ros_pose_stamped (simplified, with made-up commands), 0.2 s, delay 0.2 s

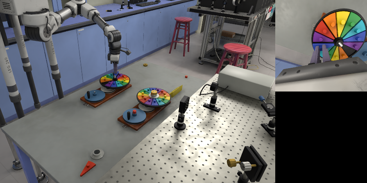R 549 255 93, 0 0 -100, 44 -90 0, 10. Base. Camera 1212 -791 693, -37 77 -52, 89 45 2
pose: {position: {x: 0.5487, y: 0.2552, z: 0.0929}, orientation: {x: -0.974, y: -0.228, z: 0.000, w: 0.001}}
gripper: {position: 0.0101}
base: {forward: 0.0000, left: 0.0000, turn_left: 0.000}

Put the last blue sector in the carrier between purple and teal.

pose: {position: {x: 0.5485, y: 0.2550, z: 0.0862}, orientation: {x: -0.974, y: -0.228, z: 0.000, w: 0.001}}
gripper: {position: 0.0073}
base: {forward: 0.0000, left: 0.0001, turn_left: 0.000}
